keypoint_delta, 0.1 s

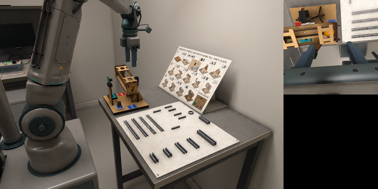R -55 240 874, -2 100 5, 41 5 -91, 70. Base. Camera 1370, 0 43 90, 100 1 0

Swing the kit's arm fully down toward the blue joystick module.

R498484504504504491504496491 B500500500
